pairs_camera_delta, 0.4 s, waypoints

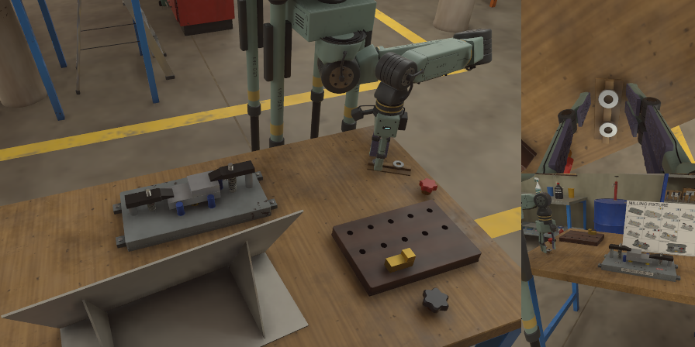R 308 -42 1123, 2 76 65, 21 -63 74, 48. Base. Camera 731, -2 -76 -65

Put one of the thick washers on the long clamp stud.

position x=+0 y=+0 z=+0 grip=-32 | base forward=+0 left=+0 turn_left=+0.0
